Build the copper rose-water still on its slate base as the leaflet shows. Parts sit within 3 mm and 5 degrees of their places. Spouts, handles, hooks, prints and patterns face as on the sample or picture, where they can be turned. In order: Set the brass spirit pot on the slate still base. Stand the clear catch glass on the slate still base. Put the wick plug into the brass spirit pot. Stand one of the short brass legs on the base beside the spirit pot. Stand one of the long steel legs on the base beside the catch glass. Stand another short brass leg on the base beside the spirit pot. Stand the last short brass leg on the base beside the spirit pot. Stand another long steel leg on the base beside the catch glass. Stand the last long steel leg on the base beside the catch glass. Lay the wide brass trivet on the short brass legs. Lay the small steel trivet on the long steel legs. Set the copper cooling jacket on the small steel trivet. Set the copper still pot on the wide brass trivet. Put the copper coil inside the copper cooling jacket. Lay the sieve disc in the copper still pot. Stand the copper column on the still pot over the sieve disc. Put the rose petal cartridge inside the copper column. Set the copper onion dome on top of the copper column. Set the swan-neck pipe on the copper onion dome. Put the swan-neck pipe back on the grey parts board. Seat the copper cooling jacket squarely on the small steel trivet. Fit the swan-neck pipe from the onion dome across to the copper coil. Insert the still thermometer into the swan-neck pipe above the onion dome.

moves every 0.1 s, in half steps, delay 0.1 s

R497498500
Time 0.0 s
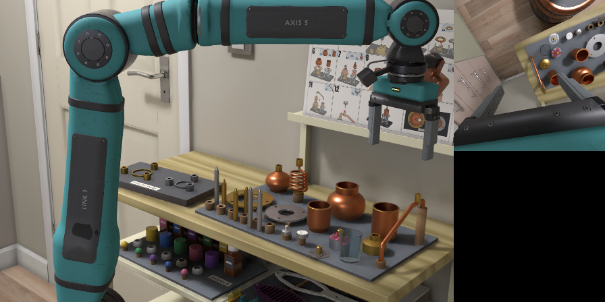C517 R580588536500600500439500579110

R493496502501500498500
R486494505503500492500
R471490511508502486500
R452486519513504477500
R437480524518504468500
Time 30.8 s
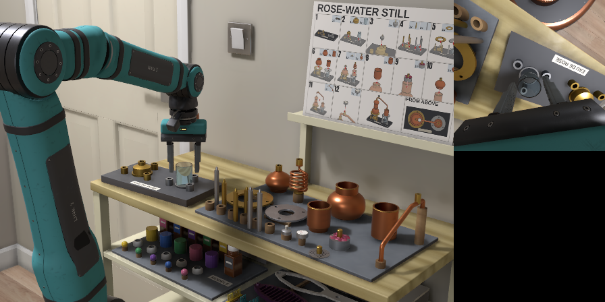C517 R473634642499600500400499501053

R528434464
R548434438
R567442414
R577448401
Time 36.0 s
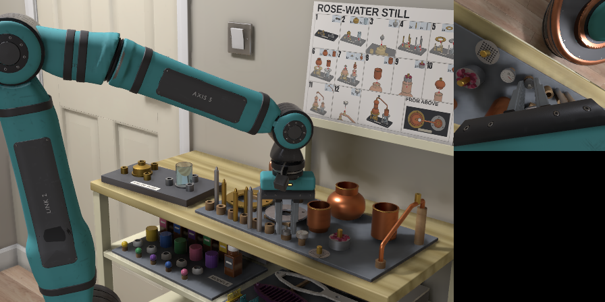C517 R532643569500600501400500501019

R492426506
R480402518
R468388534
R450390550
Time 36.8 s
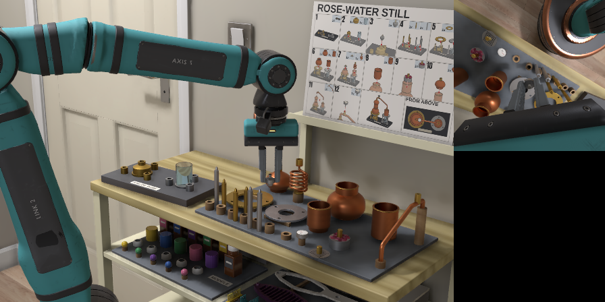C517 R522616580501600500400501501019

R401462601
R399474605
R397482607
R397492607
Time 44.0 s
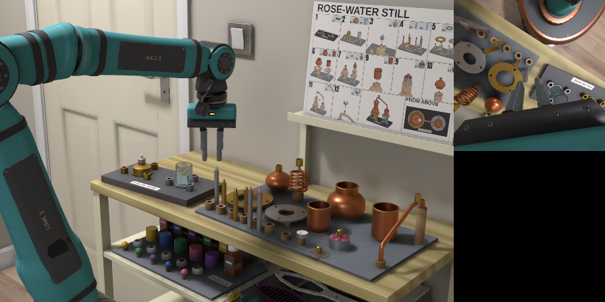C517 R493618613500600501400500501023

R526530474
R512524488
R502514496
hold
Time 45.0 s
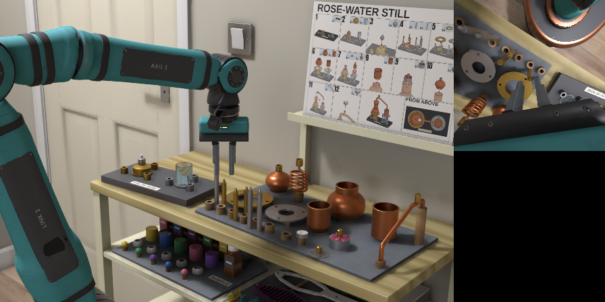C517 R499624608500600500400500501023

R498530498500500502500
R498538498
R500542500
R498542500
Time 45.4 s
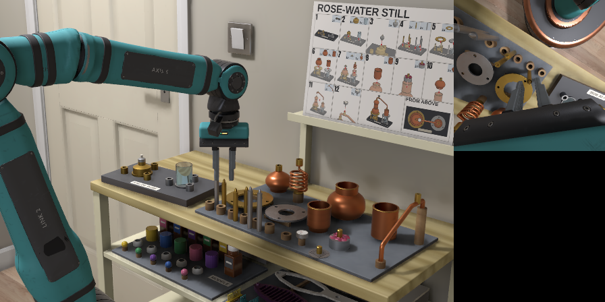C517 R499628608500600500400500501023

R498534498
R498522498
R498512498
hold
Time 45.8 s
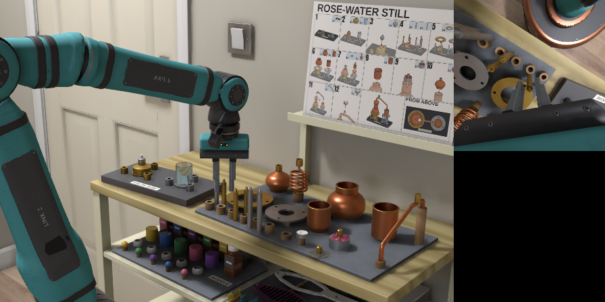C517 R499635608499600500400499501023

hold
R498498500500500500477
hold
hold
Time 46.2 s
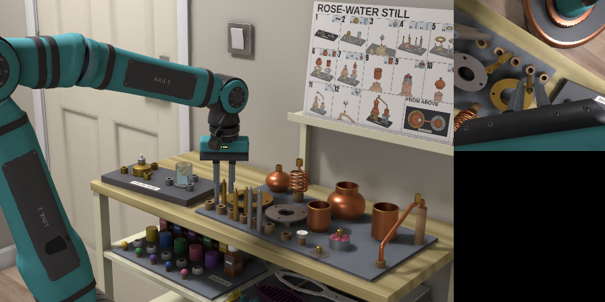C517 R499635608499600500400499501010

hold
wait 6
R498486498
R496474498
R488460496
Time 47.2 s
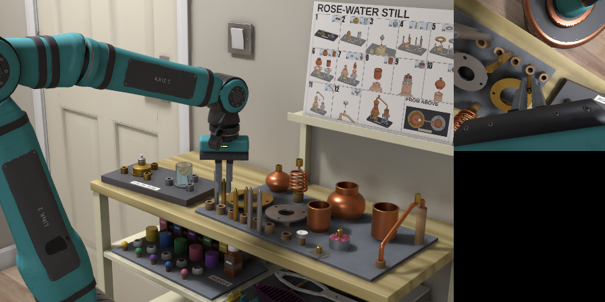C517 R499634608499600500400499501009

R478452496
R460434504
R442420514
R424414536
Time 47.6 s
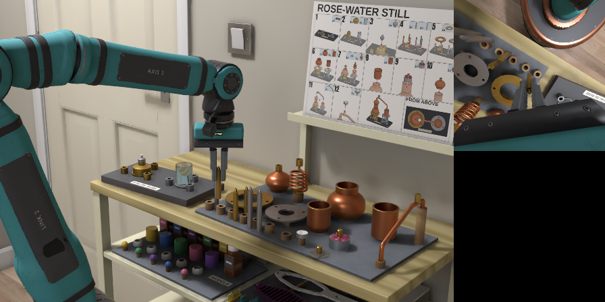C517 R495626608500600500400500501009

R412420557500500500500
R409434581
R407450595
R409466607
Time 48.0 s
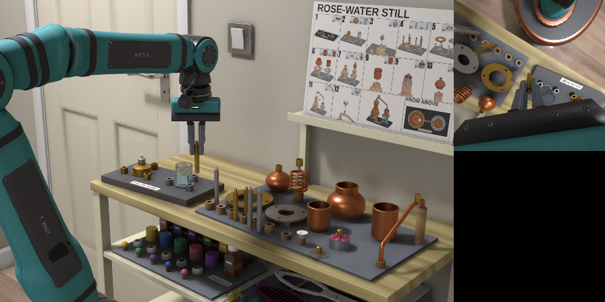C517 R481613618501600500400501501009

R411480615
R415492621
R419502623
R423512625500500500500
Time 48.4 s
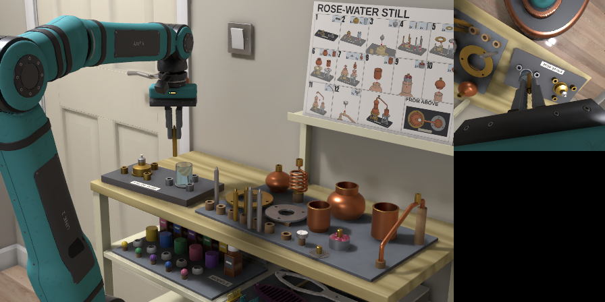C517 R467610636500600499400500501009

R429520626
R435532626
R443540622
R457548608
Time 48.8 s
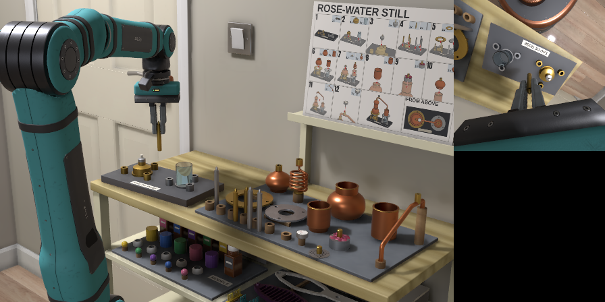C517 R455614657501600499400501501009

R469550592
R484548566
R494542544
R500532522
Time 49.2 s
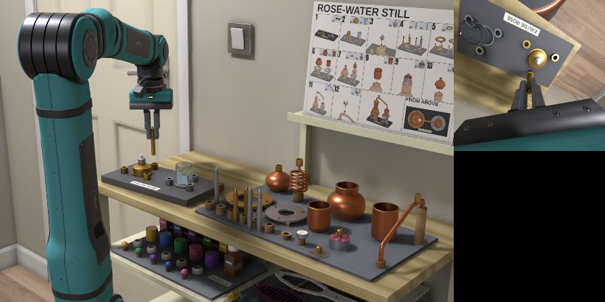C517 R450622672501600499400501501009

R500522508
R500512500
hold
hold
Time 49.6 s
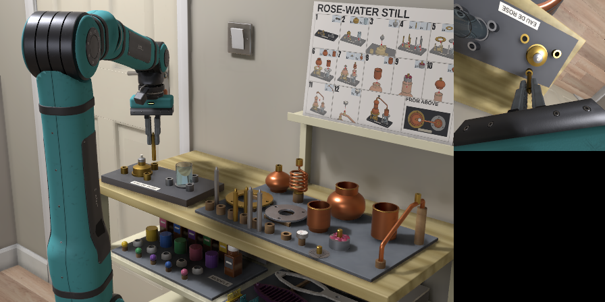C517 R451626674500600499400500501009

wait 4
R502498496
hold
hold
hold
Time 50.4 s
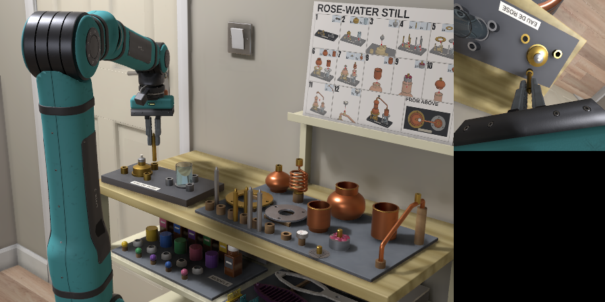C517 R451626674500600499400500501009

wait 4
R498498498
R498502498502500500500
R498506498502500502500
R498508498
R500510498
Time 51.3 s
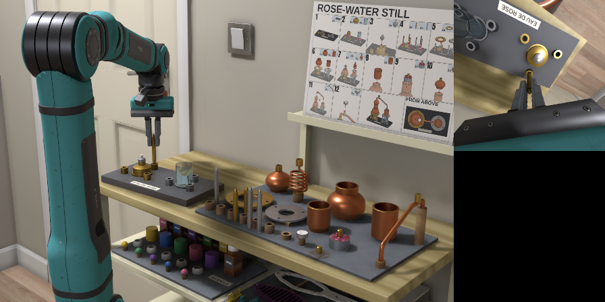C517 R451627674500600500400500501009

R500510498
R500510496
R500510496
R500512498
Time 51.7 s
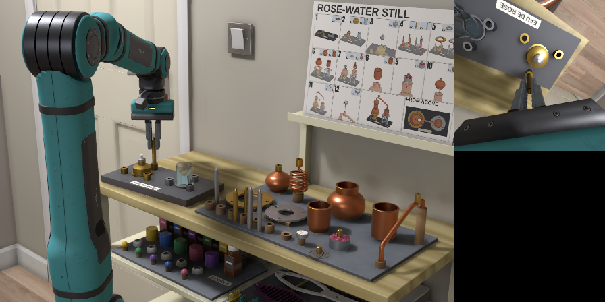C517 R451629674500600500400500501009

R500512498
R500510498
R500508498
R498506498
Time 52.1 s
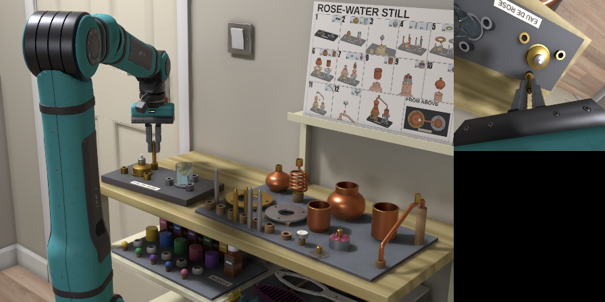C517 R451631674500600500400500501009

hold
hold
hold
R500500498500500500512
hold
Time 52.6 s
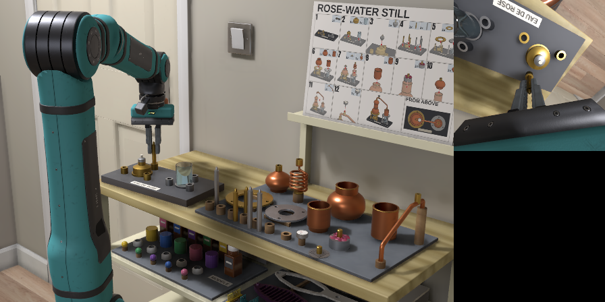C517 R451632674500600500400500501009

hold
hold
R500496496
hold
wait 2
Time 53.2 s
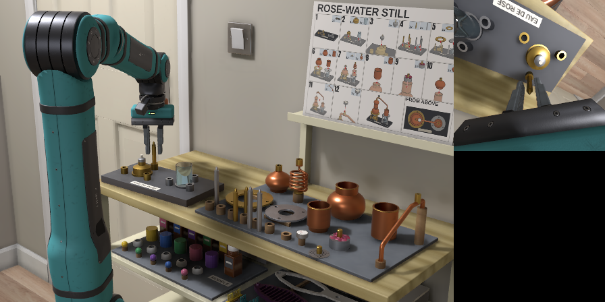C517 R451632674500600500400500501021

R500486498
R498472498
R498456498
R500446496
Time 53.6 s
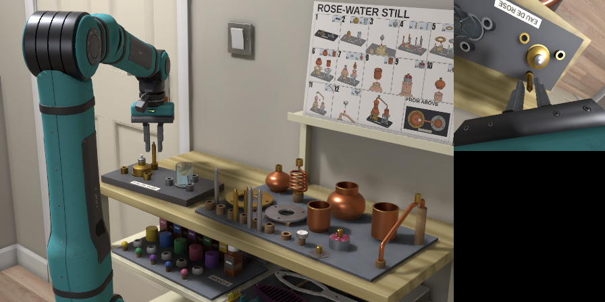C517 R451630674500600500400500501021

R508442488
R518442474500502500500
R538450448500506500500
R557456421500510500500
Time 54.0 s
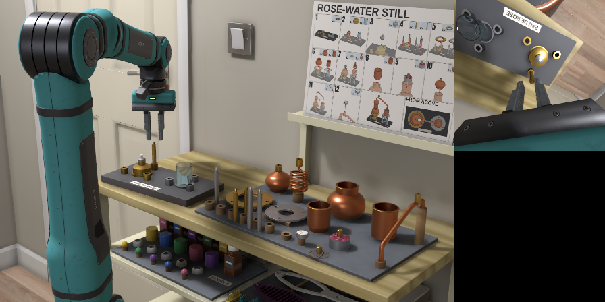C517 R452621672500600500400500501021

R570466403500516500500
R577474393500520500500
R580482391500522498500
R583486388500522498500
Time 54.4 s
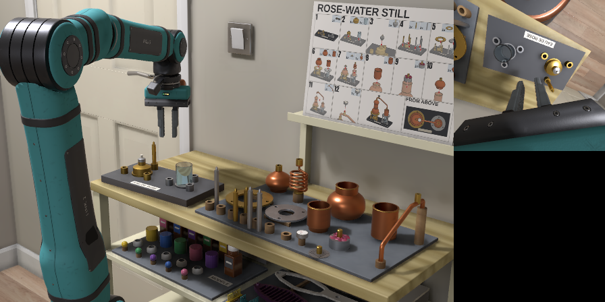C517 R464616656499600500401499510021

R583490387500522498500
R582494388500522498500
R581496389500524498500
R580500390498522498500
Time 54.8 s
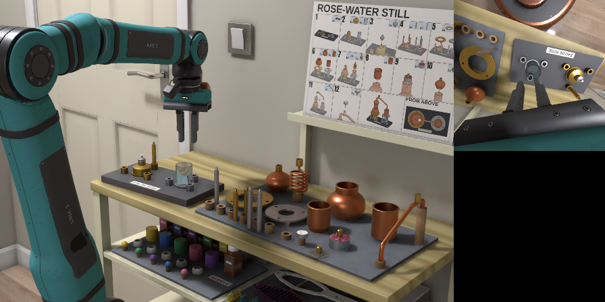C517 R476614641499600501402499521021

R575504396498520499500
R569510407498514499500
R554516426499510498500
R542518443
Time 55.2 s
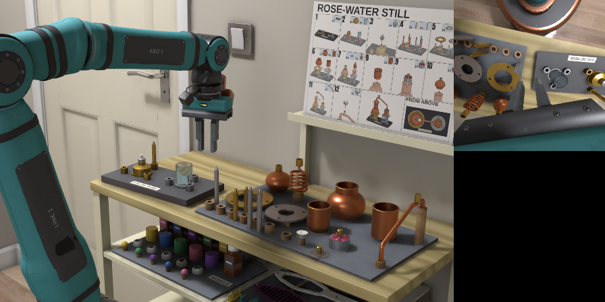C517 R489615623499600501405499532021

R524520466
R510518481
R504514494
R499506498
